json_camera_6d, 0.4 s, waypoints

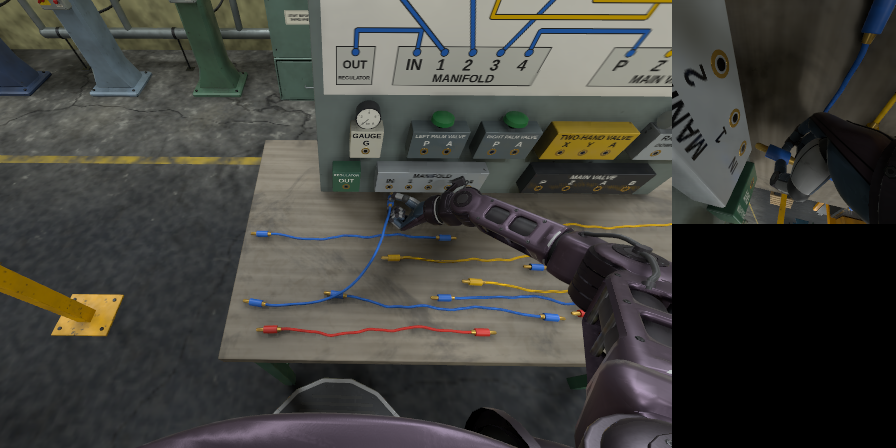R 126 -54 731, -81 -45 37, -5 68 73, 3, tips 14 28 90, 15 49 92, 5 38 53, -9 36 47, -18 35 43. Base. Head 2 56. Camera 1446, 0 -56 -83
{"arm": {"position": [0.126, -0.054, 0.731], "rotation": [0.581, -0.578, 0.574, -0.045, 0.681, 0.731], "gripper": 0.003, "thumb": [0.014, 0.028, 0.090], "index": [0.015, 0.049, 0.092], "middle": [0.005, 0.038, 0.053], "ring": [-0.009, 0.036, 0.047], "little": [-0.018, 0.035, 0.043]}, "base": [0.000, 0.000, 0.000], "head": [0.027, 0.978]}

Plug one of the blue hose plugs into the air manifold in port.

{"arm": {"position": [0.120, -0.064, 0.733], "rotation": [0.581, -0.577, 0.574, -0.045, 0.681, 0.731], "gripper": 0.000, "thumb": [0.018, 0.052, 0.074], "index": [0.021, 0.025, 0.073], "middle": [0.005, 0.037, 0.053], "ring": [-0.009, 0.036, 0.046], "little": [-0.018, 0.034, 0.043]}, "base": [0.000, 0.000, 0.000], "head": [0.027, 0.978]}
